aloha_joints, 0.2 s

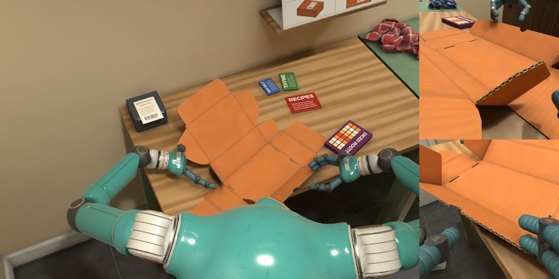R joints 44 69 -50 95 135 -51 4, 442 -177 68, 4 86 -51, 100 -4 2, 60, tips 0 -39 145, 12 38 146, -12 39 146. L joints 34 55 -36 83 137 -58 -5, 463 158 53, 10 -95 -28, -99 -11 -1, 126, tips 0 74 145, 12 -72 147, -12 -73 147. Torso joints 473. Base. Camera -506 47 1364, 64 7 -77, 9 -100 -2
[0.598, 0.951, -0.627, 1.456, 2.390, -1.007, -0.080, 1.00, 0.000, 0.074, 0.145, 0.012, -0.072, 0.147, -0.012, -0.073, 0.147, 0.765, 1.197, -0.864, 1.655, 2.350, -0.895, 0.063, 0.48, 0.000, -0.039, 0.145, 0.012, 0.038, 0.146, -0.012, 0.039, 0.146, 0.473, 0.000, 0.000, 0.000]

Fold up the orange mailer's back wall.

[0.598, 0.951, -0.628, 1.456, 2.389, -1.006, -0.079, 1.00, 0.000, 0.074, 0.145, 0.012, -0.072, 0.146, -0.012, -0.073, 0.147, 0.745, 1.205, -0.850, 1.660, 2.368, -0.896, 0.050, 0.47, 0.000, -0.039, 0.145, 0.012, 0.037, 0.146, -0.012, 0.038, 0.146, 0.472, 0.000, 0.000, 0.001]
